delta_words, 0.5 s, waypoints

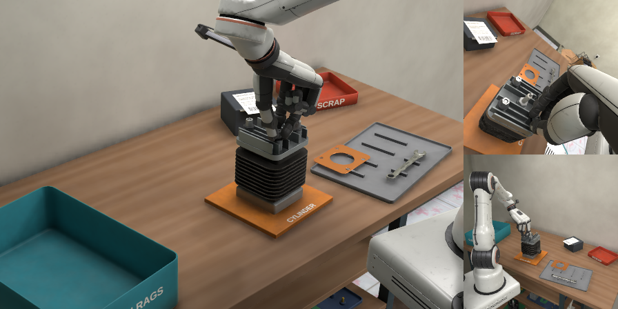R 107 699 1349, 0 100 -1, 71 1 70, 1, tips 21 55 177, 34 77 178, 9 77 178, -14 58 82, -31 59 74. Base. Camera 904, 1 49 87, 100 -2 0

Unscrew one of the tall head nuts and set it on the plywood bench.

R right 2 up 2 tipaway 1 ccw 58 tipleft 1 close 1t501511497i498495498m500494497r500502498l500500499 B500500500
